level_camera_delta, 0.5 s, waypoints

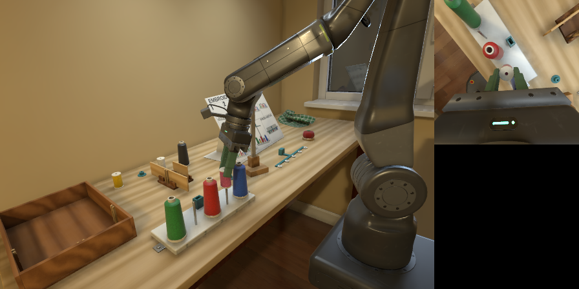R 3 293 628, -29 95 -7, -26 -1 97, 30. Base. Camera 419, -2 33 94, 100 7 0

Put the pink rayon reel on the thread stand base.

R499547500500500500490 B500500500
